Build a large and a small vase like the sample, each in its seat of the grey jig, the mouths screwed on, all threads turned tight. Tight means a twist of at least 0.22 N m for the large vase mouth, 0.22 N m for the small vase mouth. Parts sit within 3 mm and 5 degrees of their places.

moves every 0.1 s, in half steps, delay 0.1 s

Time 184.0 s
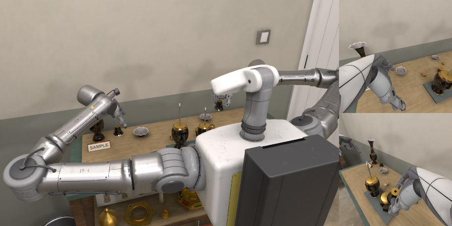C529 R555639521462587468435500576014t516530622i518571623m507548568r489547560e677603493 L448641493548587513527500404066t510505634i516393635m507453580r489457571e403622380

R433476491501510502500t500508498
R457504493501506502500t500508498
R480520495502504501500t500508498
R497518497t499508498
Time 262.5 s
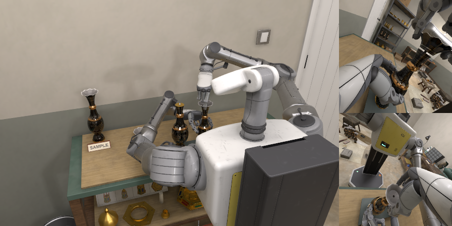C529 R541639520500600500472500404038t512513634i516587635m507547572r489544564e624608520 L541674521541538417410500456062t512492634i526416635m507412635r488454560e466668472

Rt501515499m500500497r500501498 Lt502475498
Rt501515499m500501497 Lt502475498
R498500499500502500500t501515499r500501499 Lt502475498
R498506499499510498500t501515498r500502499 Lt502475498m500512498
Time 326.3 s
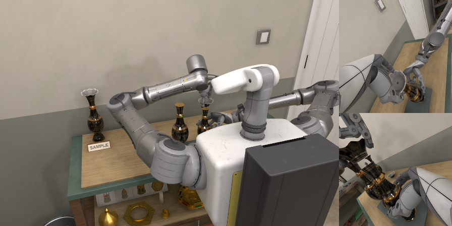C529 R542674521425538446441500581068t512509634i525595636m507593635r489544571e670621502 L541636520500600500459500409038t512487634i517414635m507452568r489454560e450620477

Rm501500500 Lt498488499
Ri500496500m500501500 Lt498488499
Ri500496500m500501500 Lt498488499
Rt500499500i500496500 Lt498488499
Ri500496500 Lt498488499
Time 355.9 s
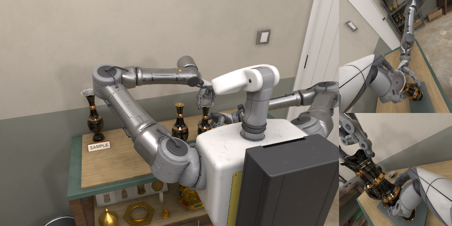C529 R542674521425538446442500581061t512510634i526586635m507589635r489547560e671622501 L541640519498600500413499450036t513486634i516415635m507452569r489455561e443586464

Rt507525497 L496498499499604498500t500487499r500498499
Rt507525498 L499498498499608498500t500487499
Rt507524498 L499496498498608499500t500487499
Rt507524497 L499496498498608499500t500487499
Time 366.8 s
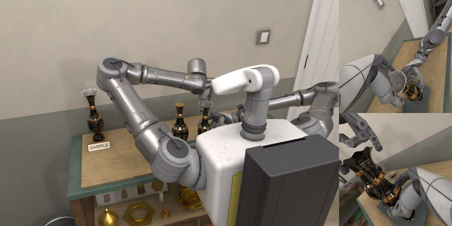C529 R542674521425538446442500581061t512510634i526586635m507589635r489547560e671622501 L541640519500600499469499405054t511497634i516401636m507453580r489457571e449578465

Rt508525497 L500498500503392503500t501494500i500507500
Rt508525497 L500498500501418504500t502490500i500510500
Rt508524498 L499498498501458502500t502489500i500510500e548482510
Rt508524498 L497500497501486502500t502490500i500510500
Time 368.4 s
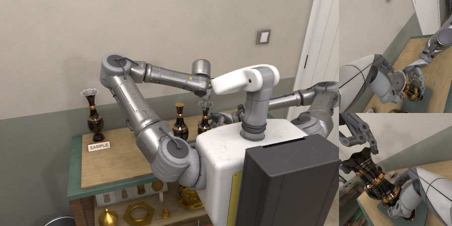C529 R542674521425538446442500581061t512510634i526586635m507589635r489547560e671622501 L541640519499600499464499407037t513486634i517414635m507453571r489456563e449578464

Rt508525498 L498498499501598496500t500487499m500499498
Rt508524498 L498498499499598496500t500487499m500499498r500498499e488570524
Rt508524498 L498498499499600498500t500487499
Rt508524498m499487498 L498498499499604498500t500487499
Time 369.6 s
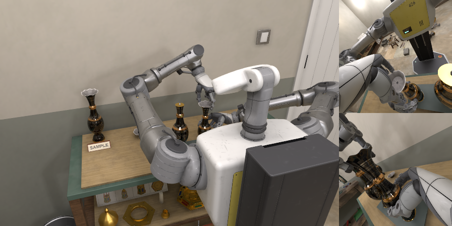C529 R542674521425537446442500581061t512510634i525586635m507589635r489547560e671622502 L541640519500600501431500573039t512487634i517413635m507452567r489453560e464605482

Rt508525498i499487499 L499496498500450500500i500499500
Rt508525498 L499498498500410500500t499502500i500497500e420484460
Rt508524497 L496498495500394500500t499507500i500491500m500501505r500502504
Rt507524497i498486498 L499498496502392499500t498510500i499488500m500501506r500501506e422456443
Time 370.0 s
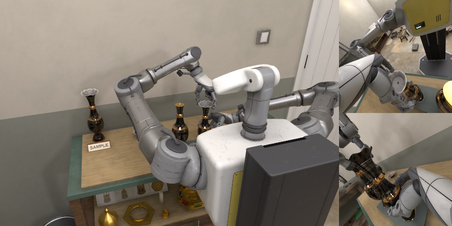C529 R542674521425537446442500581061t512510634i526586636m507589635r489547560e671622501 L541640520499600500411499546043t512490634i517410635m507452567r489453560e456604478

Rt507524497 L501498498501392498500t499507500i499492500m500500508r500501506
Rt507524497 L501498498503392497500t500501500i500498500m500500507r500501506e457428443
Rt507524497 L499498496503396497500i500501500m500500506r500502505
Rt507525497 L501498496503400497500
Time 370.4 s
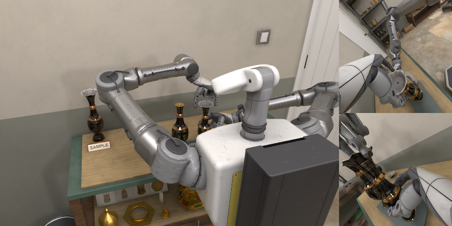C529 R542674521425538446442500581061t512510634i526586636m507589635r489547560e671622501 L541640520498600499406498467056t511498634i516400635m507452576r489455567e444591466

Rt507524497 L501500498501398498500m500500502
Rt507524497 L501500498502394499500
Rt507524497 L502500499502392499500
Rt507525498 L501498502504392501500t500499500i500504501e578456528
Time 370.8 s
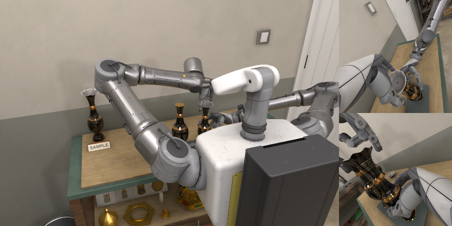C529 R542674521425538446442500581061t512510634i526586636m507589635r489547560e671622501 L541640519500600498455498411054t511496634i516401635m507453580r489457571e447580464

Rt507525498 L500498500502392501500t501496500i500507501
Rt507525498 L500498500502398501500t501493500i500510500
Rt507525497 L498500499501434504500t502490500i500510500e571474516
Rt507524497 L498498499501472504500t502490500i500509500
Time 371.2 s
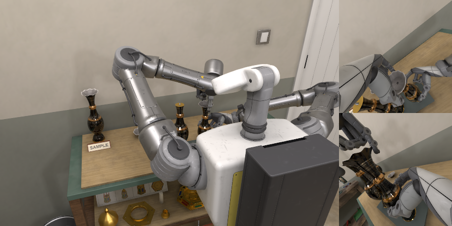C529 R542674521425537446442500581061t512510634i526586636m507589635r489547560e671622501 L542640520502600500532499405047t511493634i516408636m507453580r489457571e464571469

Rt507524497 Lt502490500i500499500
Rt507524497 Lt499497500i500505500
Rt507524497 Lt500493500i501511499m500500497r500499497
Rt507524498 Lt500489499i501517498r500500497
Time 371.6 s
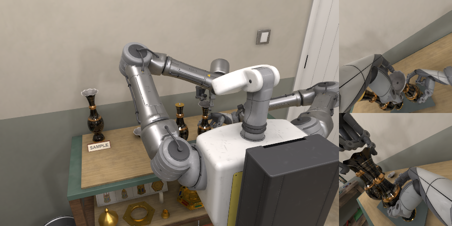C529 R542674521425538446442500581061t512510634i526586636m507589635r489547560e671622502 L541640520500600500543500410039t512487634i516410636m507453580r489457571e469569470

Rt507525498 Lt500488499i501514498m500500496r500500497
Rt507525498 L499498496500506500500t501486498i501514498m500500497r500500497
Rt507525497i498487498 L499500496500544500500t501486499m500500497r500500497
Rt507525497 L499500496500584500500t500486499m500500497r500500497
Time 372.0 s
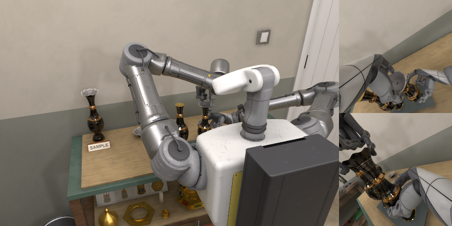C529 R542674521425537446442500581061t512510634i526586636m507589635r489547560e671622501 L542640520500600500542500409038t512487634i517414635m507453576r489456567e468570470

Rt507525497 L495500495499602498500t500487499m500500497r500499497e404544475
Rt507525498 L495500497499606498500t500487499m500500497r500499497
Rt507525498 L499500496501608498500t500487499m500500497r500499497
Rt507525498 L497500497501606498500t500487499m500500497r500499498
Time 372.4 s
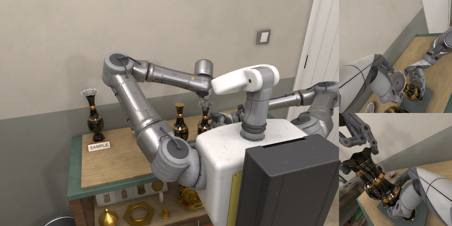C529 R542674521425538446442500581061t512510634i526586635m507589635r489547560e671622501 L542640520499600499474499403037t512487634i517414635m507453572r489455563e451577465

Rt507525497 L495498497499602498500t500487499m500499497
Rt507525497 L498498499499598496500t500487499r500498499
Rt507525497 L498498499499600496500t500487499e494582533
Rt507524497 L498498499499602498500t500487499
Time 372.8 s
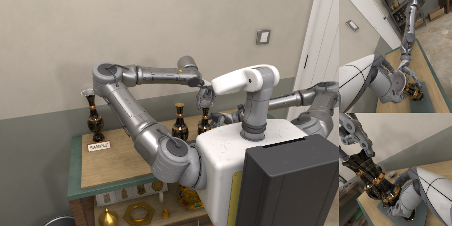C529 R542674521425538446442500581061t512510634i526586635m507589635r489547560e671622501 L541640519498600500414499449038t512487634i517415635m507452568r489454561e443585464

Rt507524497 L496498499498606499500t500487499
Rt507524497 L499498498498606499500t500487499
Rt507524498 L499498498498606499500t500487499
Rt507524498 L498498499498604499500t500489499i501511499e594526555
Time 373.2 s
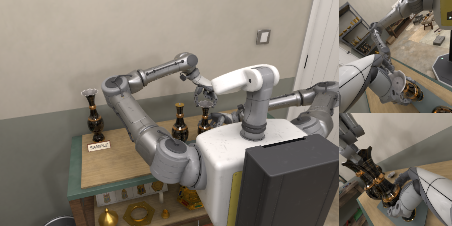C529 R542674521425538446442500581061t512510634i526586635m507589635r489547560e671622501 L541640519499600501403499523038t512487634i517415635m507452568r489453560e450602475

Rt507524498 L498498499498576501500t500495500i500505500
Rt507524498 L499498496498536501500t500501500i500499500
Rt506524498 L499496496498514501500
Rt506524498 L497496497498504501500
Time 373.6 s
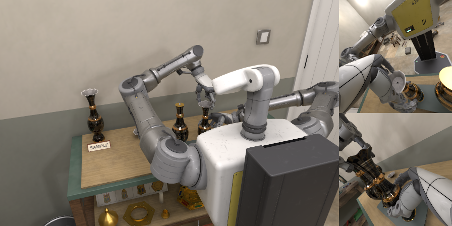C529 R542674521425537446442500581061t512510634i526586635m507589635r489547560e671622502 L541640519501600500429500570040t512488634i517413635m507452568r489453560e464606482

Rt506525498 L499496498498468501500t500501500i501500500
Rt506525498 L499498498500422500500t500502500i500499500
Rt506525497 L497498497502398499500t499505500i500493500m500501502r500501502e414472451
Rt506524497 L497498497502392499500t498509500i499488500m500501506r500503506
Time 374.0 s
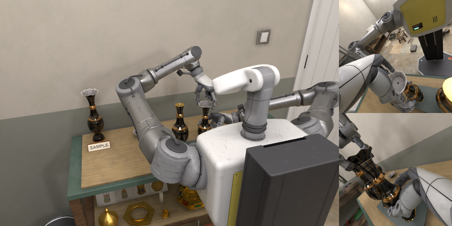C529 R542674521425537446442500581061t512510634i526586635m507589635r489547560e671622501 L541640519499600500409499541044t512491634i517411635m507452568r489453560e453602476

Rt506525497 L501498498501392498500t499507500i499490500m500502508r500503507
Rt506524497 L501498498501396498500t500503500i500496500m500501508r500502507e454434444
Rt506524497 L499498496501398498500t500499500m500500506r500501505
Rt506524498 L501498496503400497500i500501500
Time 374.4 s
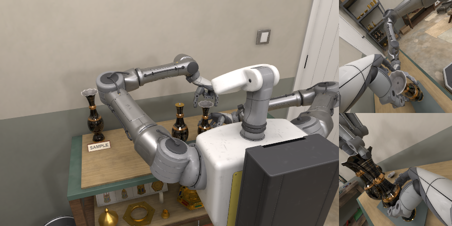C529 R542674521425538446442500581061t512510634i526586635m507589635r489547560e671622501 L541640520498600499404498473055t511498634i516400635m507454576r489456568e444592467

Rt506524498 L501500496503400497500r500500502
Rt506524498 L501500498501396498500m500500501
Rt506524497 L502498499502392499500
Rt506525498 L502498501502392501500
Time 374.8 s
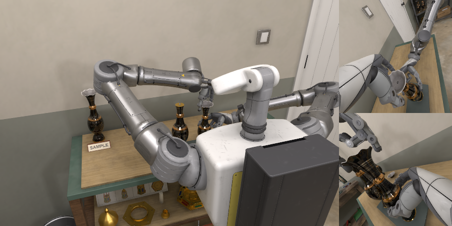C529 R542674521425538446442500581061t512510634i526586635m507589635r489547560e671622501 L541640519500600498449499414054t511497634i516401635m507453580r489457571e446581463

Rt506525498 L502500499502392501500t500497500i500505500e591454531
Rt506525498 L500500500502392501500t501494500i500508500
Rt506525497 L498498501503414503500t501491500i500511500
Rt506524497 L498498499501454504500t502490500i500511500
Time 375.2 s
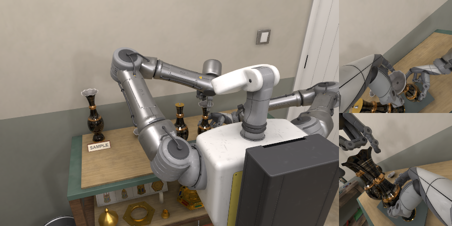C529 R542674521425538446441500581061t512510634i526586635m507589635r489547560e671622501 L542640520502600499527499404049t511494634i516406635m507453580r489457571e463572469

Rt506524497 L498498499501484502500t502490500i500506500
Rt506524497 L497498497501496502500t500499500i500503500
Rt506524498 Lt500494500i501509500m500500498r500500498
Rt506524498 Lt500489499i501515499m500500496r500500497
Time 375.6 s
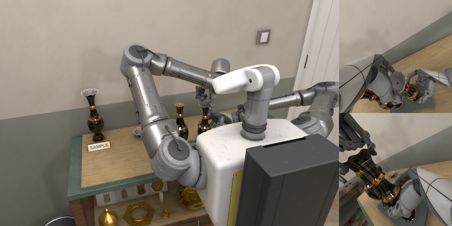C529 R542674521425538446442500581061t512510634i526586635m507589635r489547560e671622502 L542640520500600500546500411040t512488634i516411635m507453580r489457571e469570471

Rt506524498 Lt500487499i501515499r500500497
Rt506525497 Lt500486499i500515499m500500497r500500497
Rt506525497 L499498498500520500500t500487499m500500497r500500497
Rt506525497 L499500496500558500500t500487499m500500497r500500497e444520486
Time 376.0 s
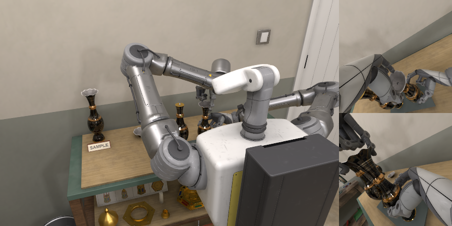C529 R542674521425538446441500581061t512510634i526586635m507589635r489547560e671622501 L542640520500600500546500411039t512488634i517413635m507453576r489457568e469570471

Rt506524497 L496502495500584500500t500487499m500500497r500500497
Rt506524497 L496500495499592498500t500487499i502514498m500500497r500499497
Rt505524498 L497500497499594498500t500487499m500500497r500499497e419544477
Rt505524498 L497500497499594498500t500487499m500500497
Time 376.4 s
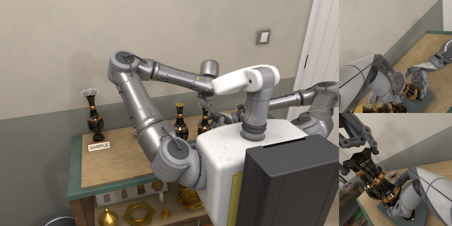C529 R542674521425538446442500581061t512510634i526586635m507589635r489547560e671622501 L542640520499600500495499400038t512487634i516413635m507453572r489456564e455576467

Rt505525498 L497498497501594498500t500487499m500499497r500499498
Rt505525498 L497498497501594496500t499488499i501513499
Rt505525497 L498496499501574496500t500494500i501506500m500499500
L498496499501540496500t500501500i501500500m500501502r500501501e493510498
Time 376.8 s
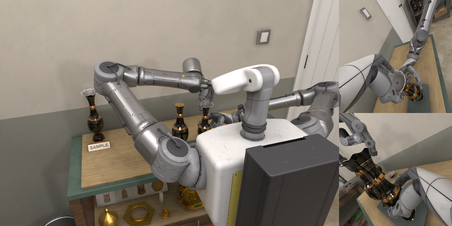C529 R542674521425538446442500581061t512510634i526586635m507589635r489547560e671622501 L541641519499600500431499427037t512487634i516414635m507452568r489455561e444583463

L499494498499516498500i501500500
L499494498500508500500t500501500i500499500
L498496499500484500500
L498500499500444500500t500501500
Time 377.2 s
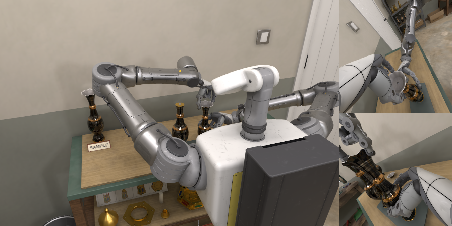C529 R542674521425538446442500581061t512510634i526586635m507589635r489547560e671622501 L541640519500600500419500441041t512489634i517412635m507453570r489456562e443583463

L499500498500418500500t499504500i499496500
L501502498500410500500t498510500i499489500m500500505r500501504
L502502499502408499500i500488500m500500507r500501506
L500504500502406499500t499504500i500494500m500500507r500501506
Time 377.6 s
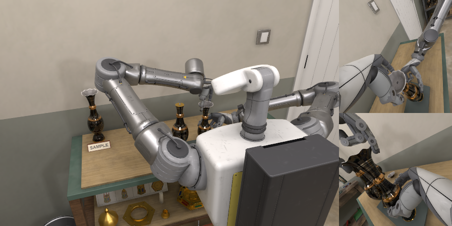C529 R542674521425538446442500581061t512510634i526586635m507589635r489547560e671622501 L541640519500600499458499409047t511493634i516407635m507453571r489456563e447579464

L500504500501406502500t500497500i500505500m500499506r500500506e583462529
L500500500501408502500i500506500
L500500500501428502500i500505500
L498500499501460504500t500497500i500506500
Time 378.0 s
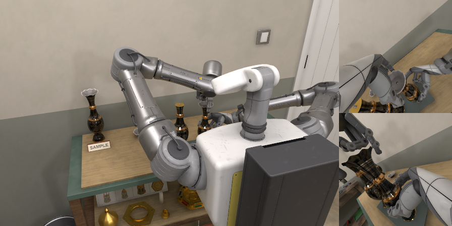C529 R542674521425538446442500581061t512510634i526586635m507589635r489547560e671622501 L542641520501600500526499404051t511496634i516405635m507453580r489457571e463572469

Lt500497500
L497500497501496502500t500497500i500505500
L499500498t500497500i500505500
Lt500497500i500505500
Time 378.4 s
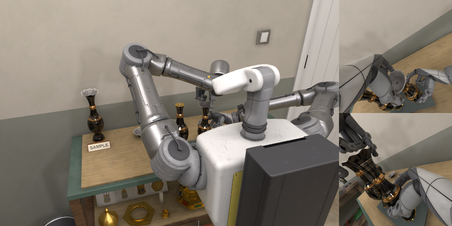C529 R542674521425538446442500581061t512510634i526586635m507589635r489547560e671622502 L541641520500600500543500410045t511493634i516411635m507453580r489457571e468570470

Lt500497500i500501500
hold
Lt500498500
Lt500498500
L499500496
Lt500498500
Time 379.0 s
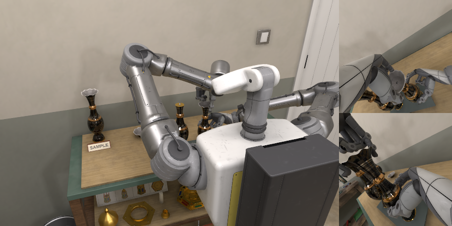C529 R542674521425538446442500581061t512510634i526586635m507589635r489547560e671622501 L542641520500600500544500410040t512488634i516412635m507453580r489457571e469570471

hold
Lt500498500
Lt500498500
hold
L499498498500502500500t500502500
Lt500493499i501510499m500500498r500500498
Lt501482498i502520498m500500496r500500497
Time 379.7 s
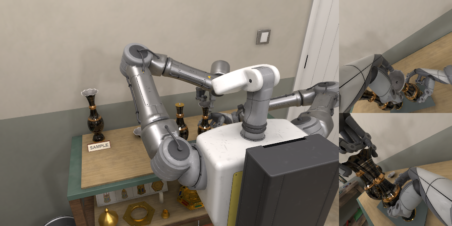C529 R542674521425538446442500581061t512510634i526586635m507589635r489547560e671622501 L542641520500600500543500410039t512487634i516412635m507453580r489457571e469570471

L498500499499502498500t502472495i504529495r500500497
Lt501474495i503527495m500500497r500500497
Lt502472494i503528494m500500497r500500497
L499498498500506500500t502472494m500500497r500500497
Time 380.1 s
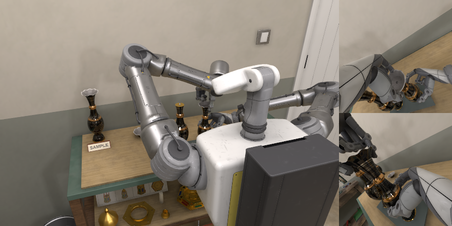C529 R542674521425538446442500581061t512510634i526586635m507589635r489547560e671622501 L541642520500600500542500409033t513483634i517417635m507452576r489457567e468571470

L499498498500540500500t502473494m500500497r500500497e464510489
L499496496500574500500t502473495m500500497r500499497
L496496495500590500500t502473495m500500497r500499497
L497498497499594498500t502473495m500500497r500499497
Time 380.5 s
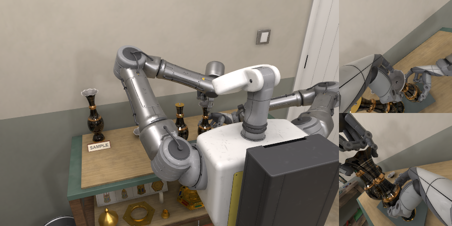C529 R542674521425537446442500581061t512510634i526586635m507589635r489547560e671622502 L542642520499600500515500401033t513483633i517417634m507452572r489456564e461573468

L499498496499596498500t502473495m500500497r500499498
L499496496499594498500t502473495m500499497e444530476
L499496496498594499500t502473495r500498499
L499498496498594499500t502473495
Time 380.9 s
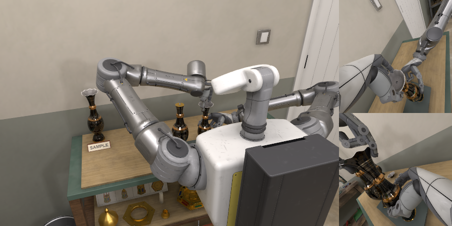C529 R542674521425538446442500581061t512510634i526586635m507589635r489547560e671622501 L541642519499600500449500414033t513483633i516417634m507452569r489455561e446581464

L498498499499596498500t502473495
L498496499499588498500t502473495
L499496496499556498500t502473495
L499496496498522501500t502473495
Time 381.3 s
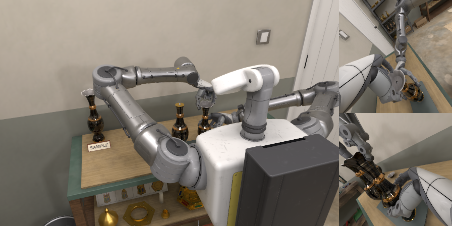C529 R542674521424538446442500581061t512510634i526586635m507589635r489547560e671622501 L541642519500600501406500465033t513483633i516417634m507451568r489453560e443588465

L499496496498506501500t502473495
Lt502473495
L499496498t501479497i502520497
Lt500493500i501507500
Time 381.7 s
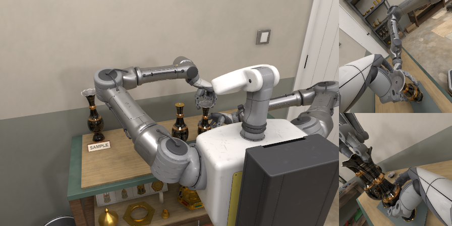C529 R542674521424537446442500582061t512510634i526586635m507589635r489547560e671622501 L541642519500600500404500473033t513483633i516417634m507451568r489453560e443590466

Lt500501500i500500501
Li501500500
Li501501500
Rt503524497m500488498 Lt500499500i501501500
